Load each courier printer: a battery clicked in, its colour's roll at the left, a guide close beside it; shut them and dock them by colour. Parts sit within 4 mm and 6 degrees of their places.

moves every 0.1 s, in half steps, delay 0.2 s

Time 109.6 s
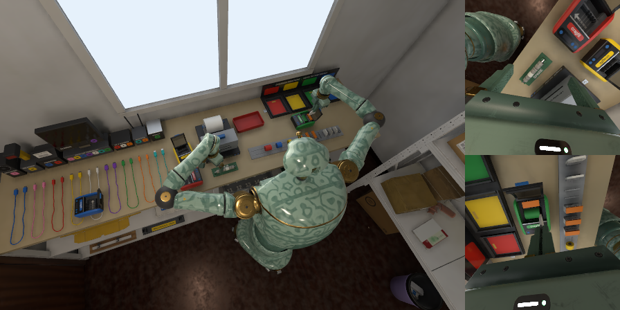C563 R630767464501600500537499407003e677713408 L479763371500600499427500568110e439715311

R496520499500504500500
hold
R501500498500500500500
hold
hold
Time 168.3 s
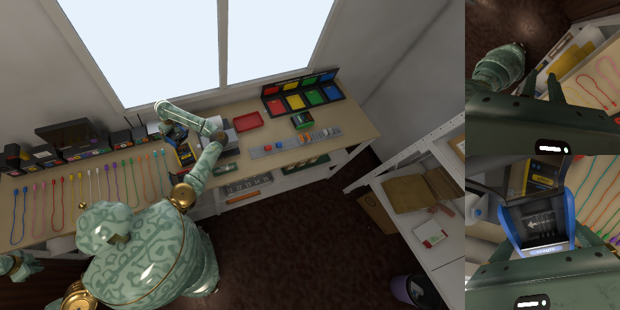C563 R426759415499600500440499420107e488724386 L303763251500600500426500568023e311718180

R528500520502506499500
hold
hold
hold
hold
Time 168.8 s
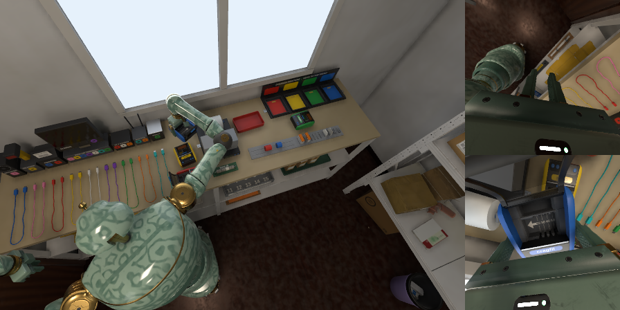C563 R435759423500600500434500425107e493725383 L303763251500600500426500568023e311718180

B498496499
B495490496
B492483493
B489477490
B486471488
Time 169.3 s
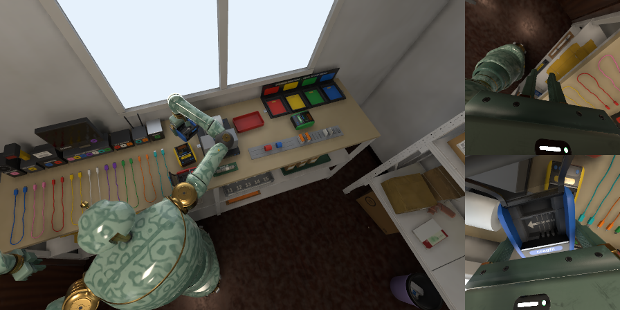C563 R439759424501600500434500425107e496725384 L305763253500600500427500568023e312718181

B484466486
B481461485
B479458483
B478456482
B478455482
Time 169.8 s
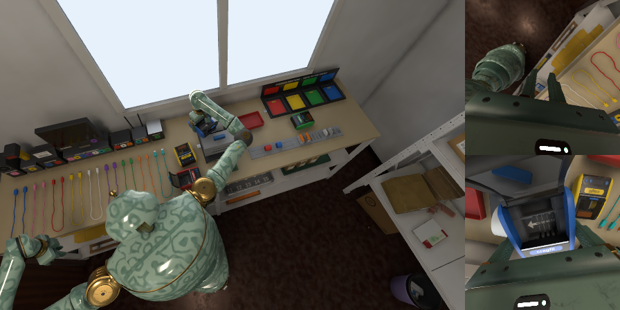C563 R466759431500600500430500428107e518725388 L324763267500600500430500572023e326718193

B478455482
B479457482
B480459483
B482462485
B484466486
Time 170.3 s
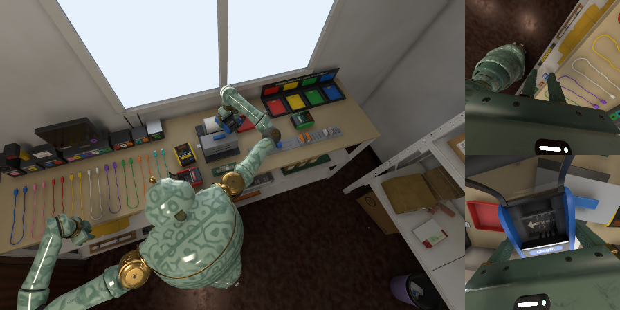C563 R503759438500600500425500433107e552725391 L350763284500600500436500576023e346718211

B486471488
B489477491
B493484494
B496492496
B498496498
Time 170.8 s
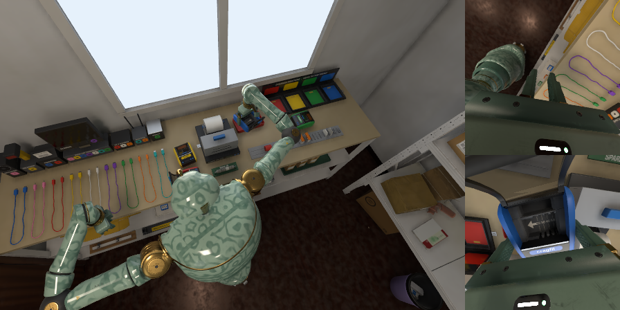C563 R527759441500600500423500437107e576725392 L367762294500600500439500579023e362717222

B498494498
B496487496
B494479492
B492471490
B490466488
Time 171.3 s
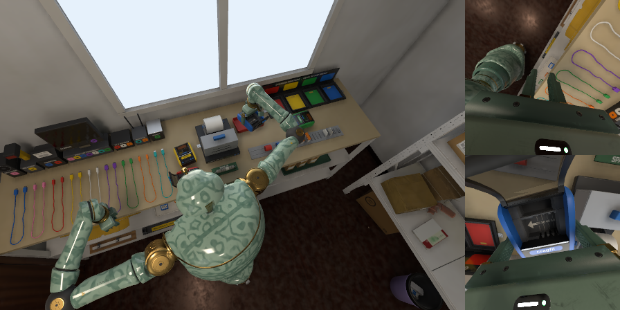C563 R533759442501600500422501438107e582725393 L372763297500600500440500580023e366718225

B489461486
B488456484
B487453483
B485451482
B485451482
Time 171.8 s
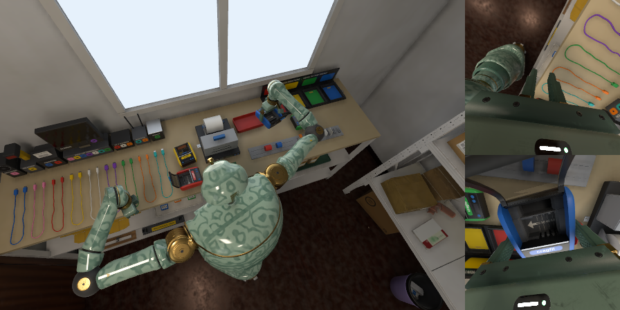C563 R562759448500600500419500442107e606725396 L393763312500600500444500583023e382718239

B486451483
B487453484
B487456484
B488460485
B490465487
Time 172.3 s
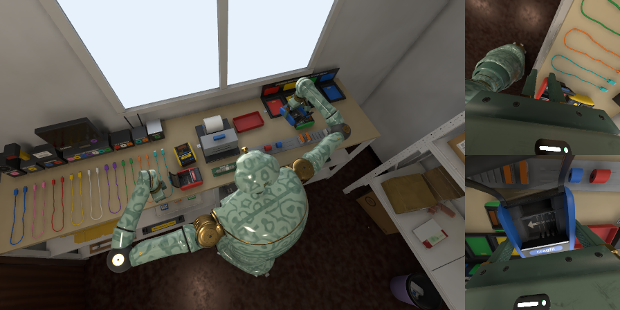C563 R598760454500600500415500447107e639725399 L421763329500600500450500586023e405717257

B492471490
B494478492
B496485495
B498493497
B499495498
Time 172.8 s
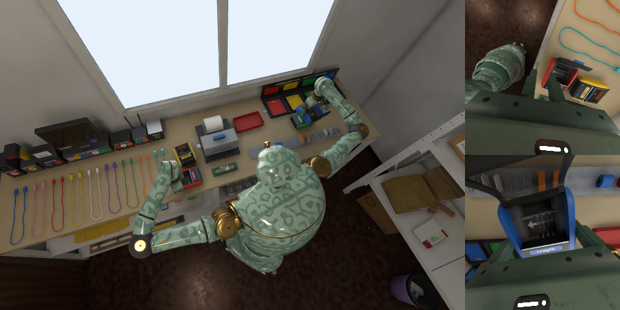C563 R621760456500600500413500451107e661725399 L439763338500600500453500588023e422717268

B499491497
B498482494
B497473490
B497465487
B496459485
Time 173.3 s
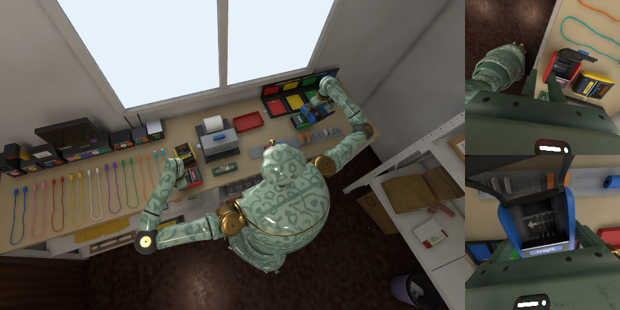C563 R629759457501600500412501452107e668725400 L445763342500600500455500589023e427718272

B495454484
R503498499 B495450482
B495447481
B494445480
B494446481
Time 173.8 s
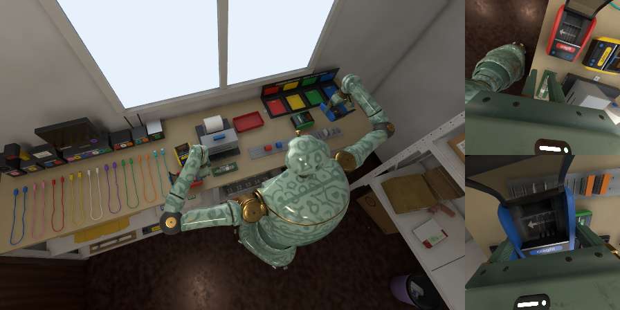C563 R661759462500600500409500458107e695725402 L470763359500600500460500592023e446718288

B495448481
B495452483
B495457485
B496463487
B497470489
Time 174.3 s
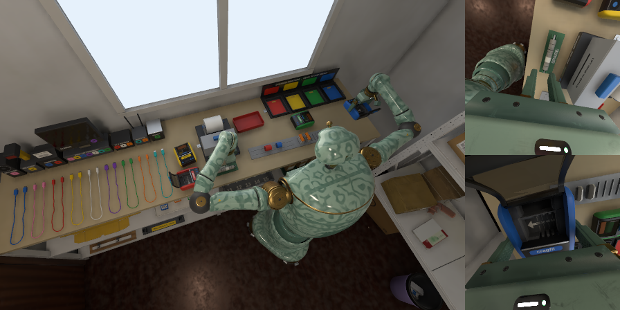C563 R698760466500600500407500464107e728725403 L501763376500600500467500594023e472717307

B498478491
B499486495
hold
hold
R497498497 B500500500
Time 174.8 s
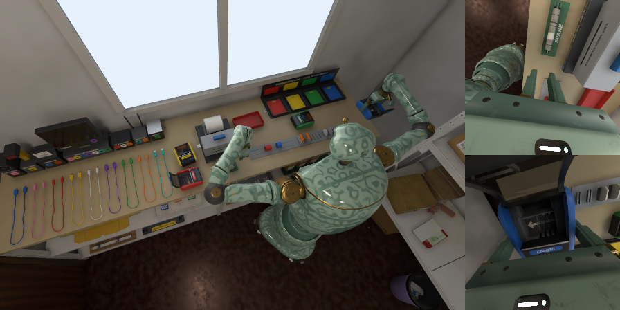C563 R715760466500600500406500467107e745725403 L515762382500600500470500595023e486717317

R501512498
R504532499
R503556499
R501572498
R503576499
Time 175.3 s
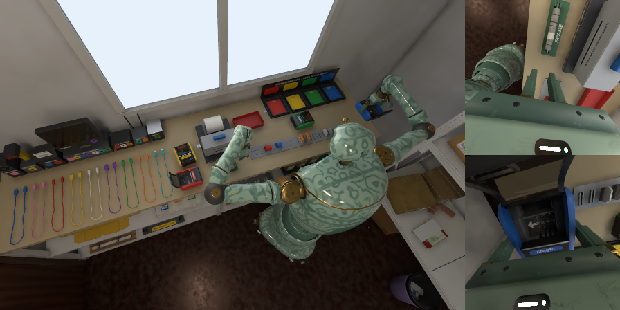C563 R715765466500600500406500467107e746726402 L515763382500600500470500595023e486718317

R504568499
R503546499
R501524498
R499510497
hold
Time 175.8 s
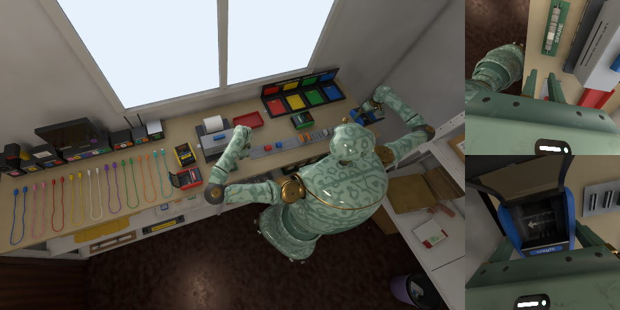C563 R716782466500600500406500467107e747728400 L515763382500600500470500595023e486718317

R501496498500502500500
hold
hold
hold
R500514500
R500534500
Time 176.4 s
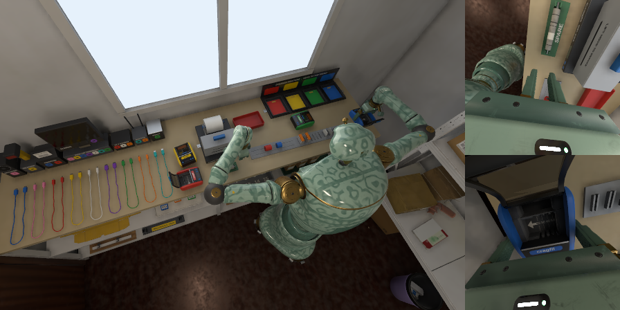C563 R716783466500600500405500468107e747728400 L515763382500600500470500595023e486718317

R501552498500498500500
R503558499
R501550498
R501536498
R501524498
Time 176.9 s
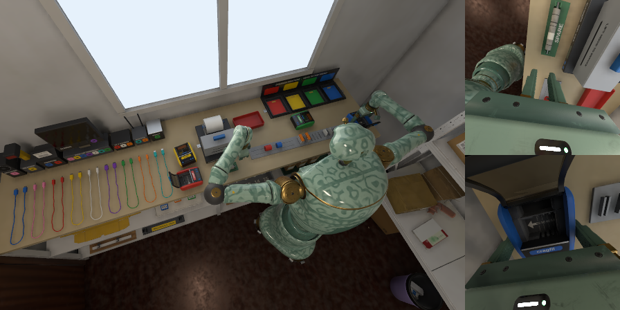C563 R716792466500600500406500467107e747730401 L515763382500600500470500595023e486718317

R501512498
R501504498
R501500498
hold
hold
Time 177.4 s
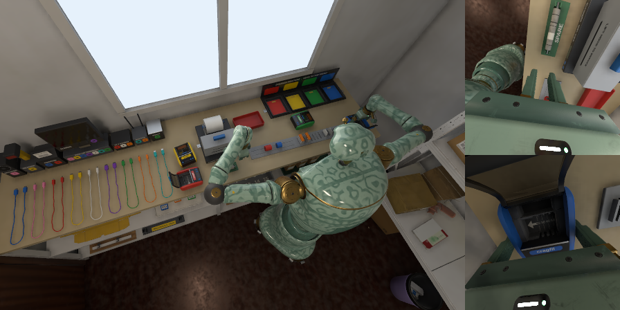C563 R716800466500600500406500467107e747730401 L515763382500600500470500595023e486718317

R500502500501500498510
hold
R500494500
R501478498
R501456498
R499432497
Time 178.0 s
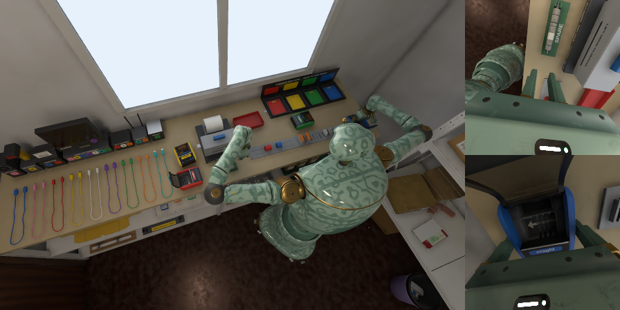C563 R716800466500600500406500467110e747731401 L515763382500600500470500595023e486718317

R494418498500496500460
R487420495500492500460
R466440488500484500470
R436466478498472499500
R411488469498460499500
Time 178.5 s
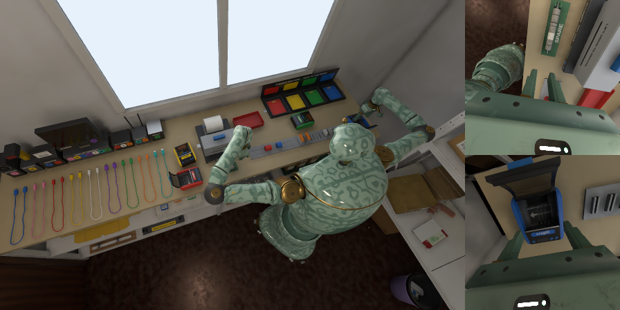C563 R715782466500600501407500464070e748728400 L515763382500600500470500595023e486718317

R395500466498452499500
R388502463500450500500e475500542
R385502460499450502500
R385502460499448502500
R387504460497448501500
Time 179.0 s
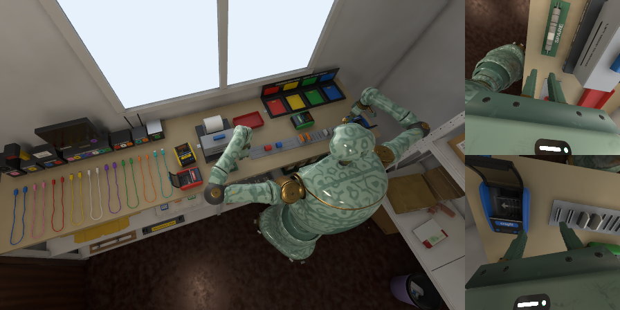C563 R691778458501600501426501433066e743729407 L515763382500600500470500595023e486718317

R386504462497448501500
R384504462499448502500
R385504460499450502500
R385504460499448502500e411504562
R386502462500448500500
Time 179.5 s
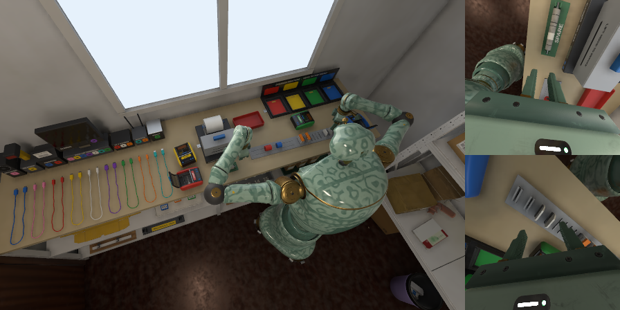C563 R660779447501600500466500406066e728731424 L515763382500600500470500595023e486717317

R386502462500448500500
R392508464499452502500
R403514468499458502500
R428518477499468502500
R457520485499480502500
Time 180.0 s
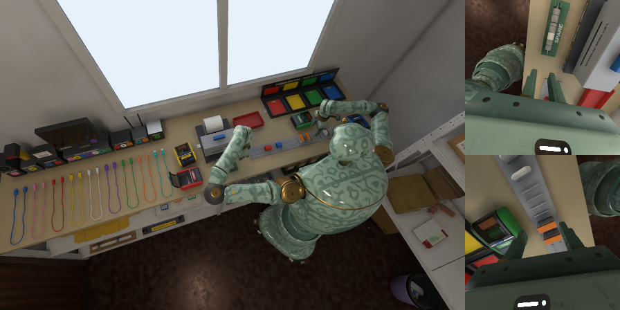C563 R629781437501600500514500401066e701733439 L515763382500600500470500595023e486717317

R481514493499492502500
R494506498
hold
R500500500
hold
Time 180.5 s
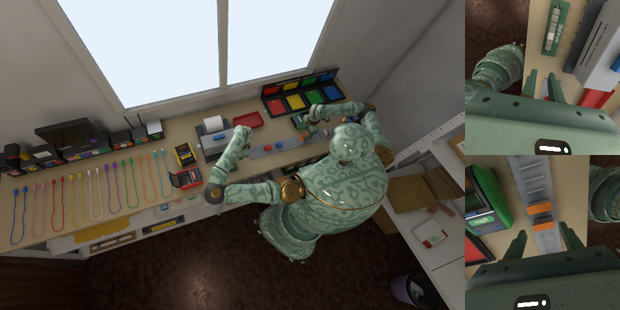C563 R618785433501600500530500405066e690737441 L515763382500600500470500595023e486717317

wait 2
R491516495
R482534492
R483544494
R492542497
R499530497
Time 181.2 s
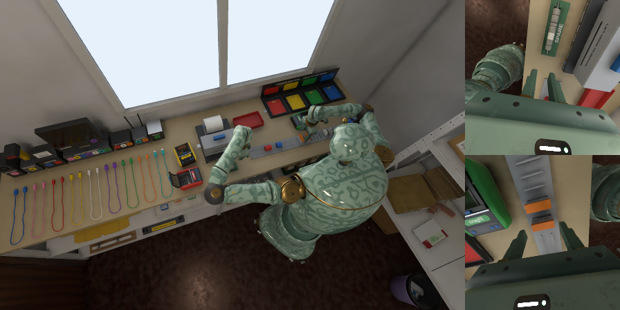C563 R616788432501600500530499404066e688739441 L515763382500600500470500595023e486717317

R501514498
hold
R500500500
R500500500500500500474
hold
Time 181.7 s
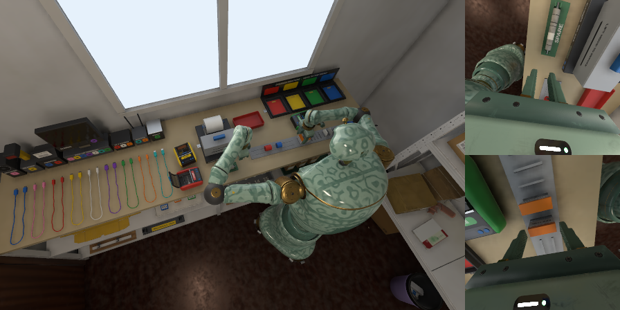C563 R615795432501600500530500405066e687744440 L515763382500600500470500595023e486717317

hold
hold
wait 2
R501484498
R501466498
R500440500
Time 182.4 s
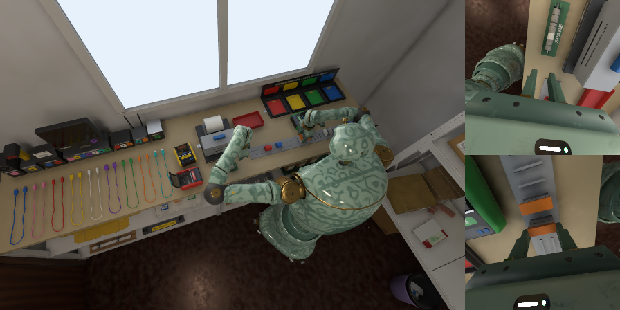C563 R615795432501600500530500405051e687745440 L515763382500600500470500595023e486717317

R503418499
R508408501500504500500
R521412505500510500500
R552436514500522500500
R581460522500534500500
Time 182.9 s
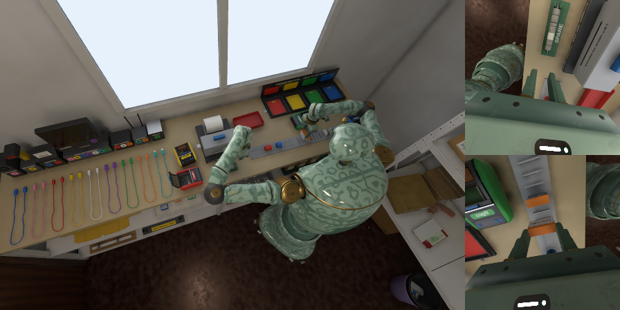C563 R615778432500600500529500404051e687732442 L515763382500600500470500595023e486717317

R602474529500544500500
R613478533501548498500
R618480533501550498500
R620480533501552498500
R618480533499552497500
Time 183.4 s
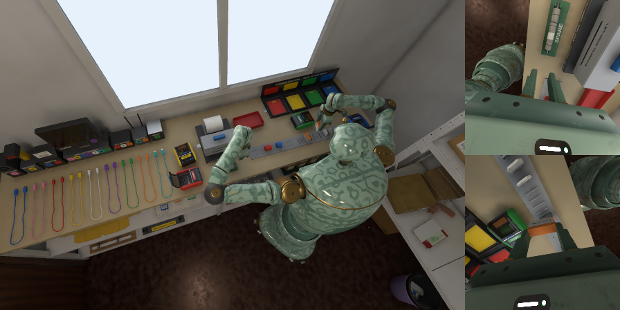C563 R637767439500600500497500400051e710722436 L515763382500600500470500595023e486717316

R617480535498550499500
R619480535500550500500
R619482535501552498500
R619486535501552498500
R619490535501552498500
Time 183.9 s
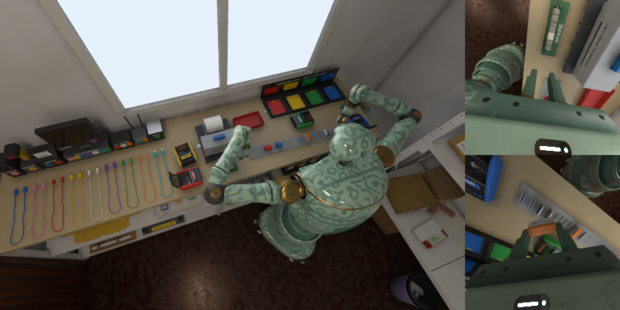C563 R669761448499600500451499413051e734721418 L515763382500600500470500595023e486717316

R621496536501552498500
R617504535501550498500
R602522529501544498500
R583544525499536497500
R563566520499528497500
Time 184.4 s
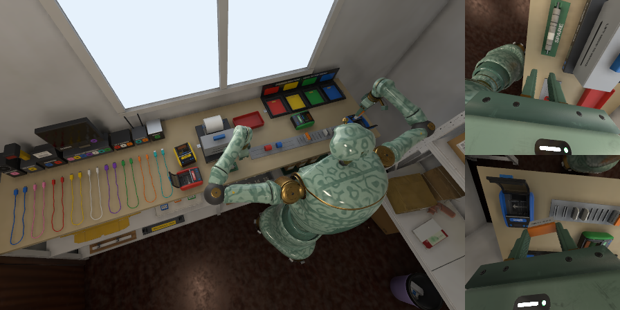C563 R700760458499600500417499445051e746724403 L515763382500600500470500595023e486717316

R550576515501520498500
R535562508503514499500
R520538505503508499500
R508516501
hold
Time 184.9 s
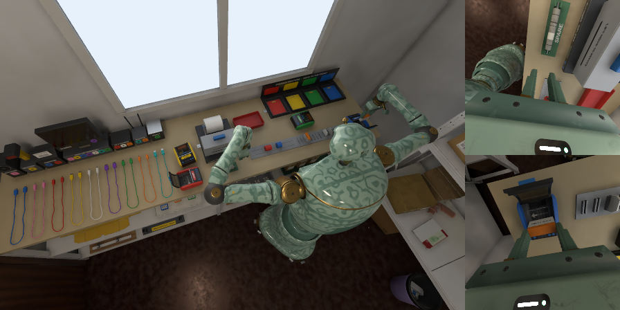C563 R715774462500600499406500465051e749727397 L515763382500600500470500595023e486717316

hold
R500500500
hold
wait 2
R508508482
R516518465
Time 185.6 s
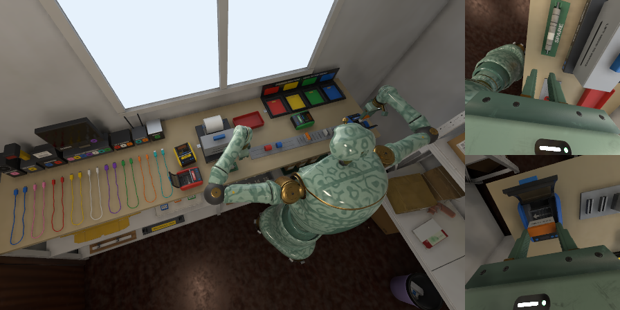C563 R717777463500600500406500467051e749727397 L515763382500600500470500595023e486717317

R516534465500502500500
R511548474
R505556487
R501554496
R501546498
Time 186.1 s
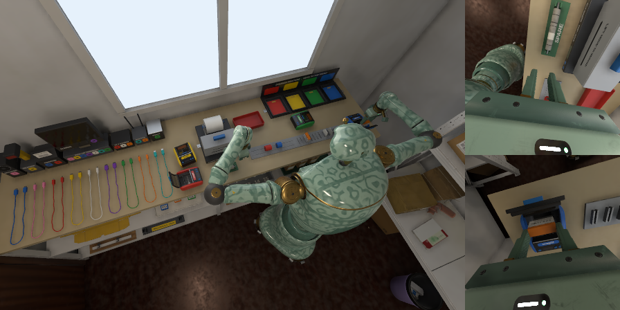C563 R720785456500600500405501468051e752727391 L515763382500600500470500595023e486717316

R501536498
R501534498
R501532498
R503530499497500501500
R501524498
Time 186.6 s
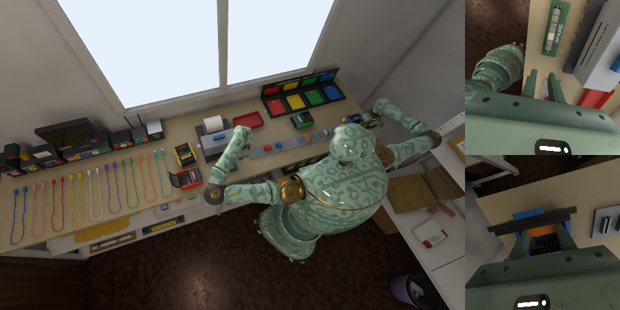C563 R720795456501600501405501468052e751728391 L515763382500600500470500595023e486717317

R501514498
R501504498
R501502498
hold
hold
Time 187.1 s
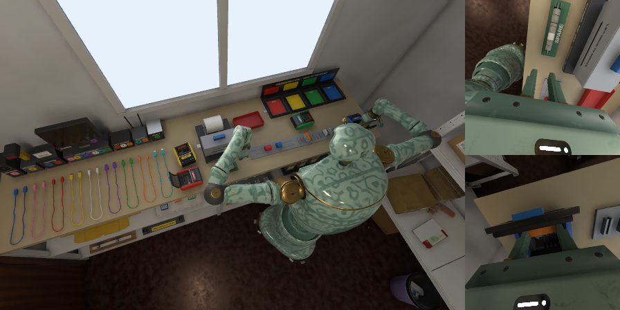C563 R720795456500600500405500468052e751728391 L515763382500600500470500595023e486717317

R501502498500500500510
R501502498500500500506
hold
hold
R500496500
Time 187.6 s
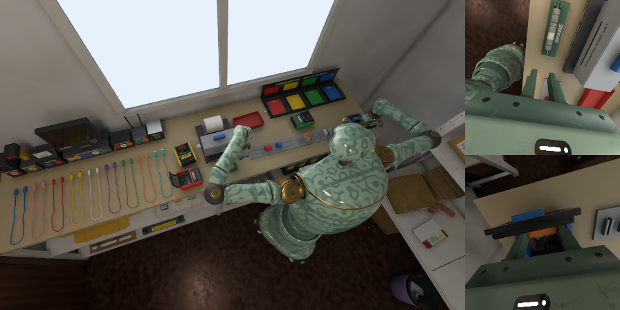C563 R720796456500600500405500468057e751728391 L515763382500600500470500595023e486717317

R500484500
R500466500
R498440499
R491420497500500500491
R470418489
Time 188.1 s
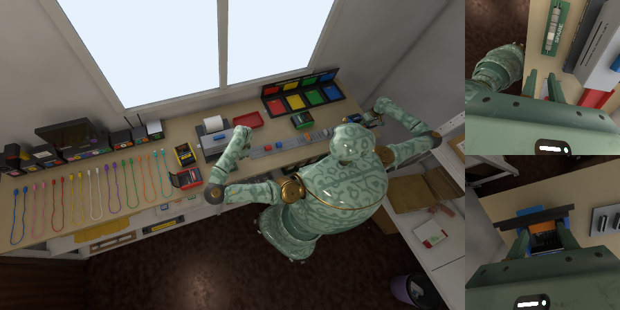C563 R720791456500600500405500468057e752728390 L515763382500600500470500595023e486717317

R445428483
R415448477
R392466471498500499500
R380486469
R378502468
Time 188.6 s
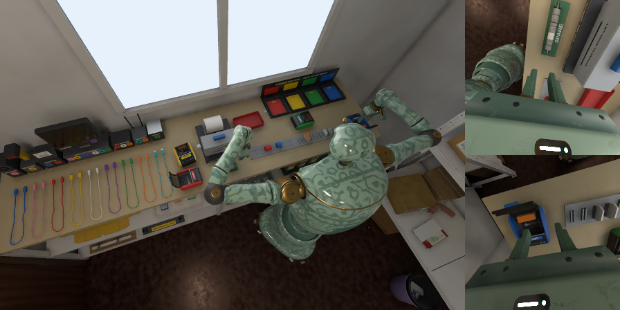C563 R705773452500600501405500468048e751726393 L515763382500600500470500595023e486717317

R377510465e460498571
R377514465
R377516465
R377518465
R377516465499502502500
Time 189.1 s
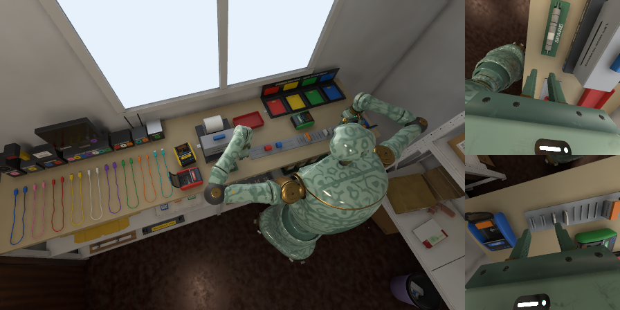C563 R673774443501600501405501468048e741726411 L515763382500600500470500595023e486717317

R377516465
R376516467
R374516467
R374516467
R377516465
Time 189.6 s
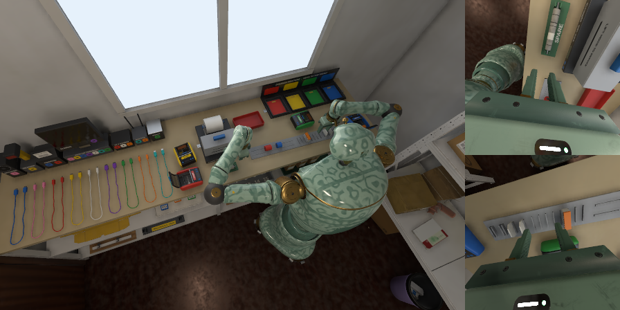C563 R640778434501600500405501469048e716727433 L515763382500600500470500595023e486717317

R377516465499502502500
R377516465
R376516467
R376516467
R384516468
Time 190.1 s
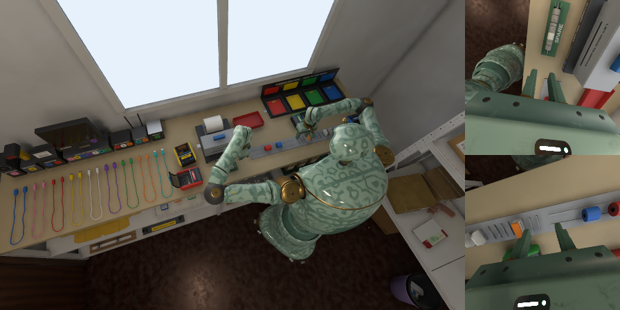C563 R607782425501600500405501469048e681727442 L515763382500600500470500595023e486717317

R400514471
R429510479
R458506487
R480502495
R494500498
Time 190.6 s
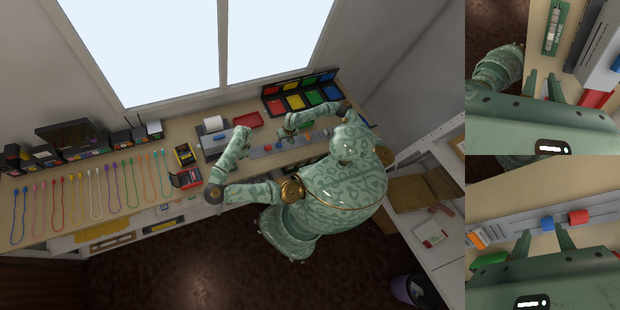C563 R582786418501600500405501469048e653729438 L515763382500600500470500595023e486717317

hold
hold
hold
R497516509500502500500
R492534518500504500500
R493542514500504500500
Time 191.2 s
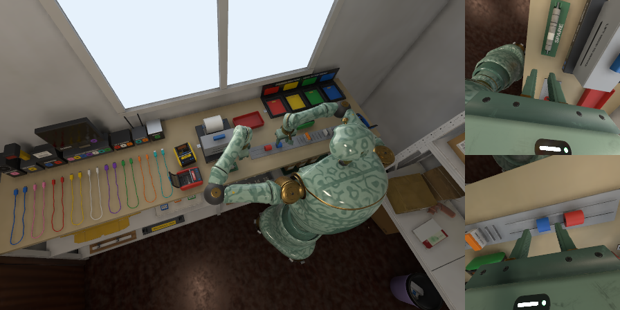C563 R580786418500600500405500470048e651729438 L515763382500600500470500595023e486717317

R497542508
R500530500
R500514500500500500500
hold
hold
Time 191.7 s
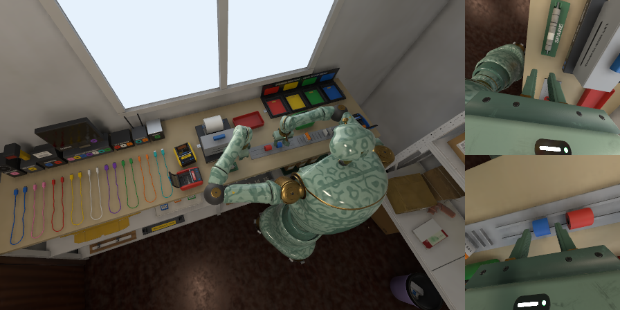C563 R579796421500600500404500472048e650736437 L515763382500600500470500595023e486717317

R501498498500500500475
hold
hold
hold
hold
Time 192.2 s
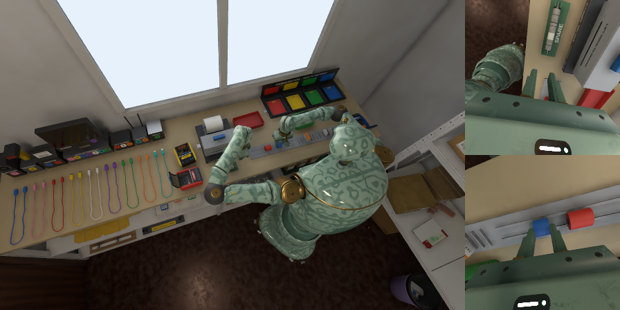C563 R579796421500600500404500472030e650737437 L515763382500600500470500595023e486717317

R503500499500500500493
R503500499500500500504
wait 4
R500484500
R500466500
R500440500
R503418499
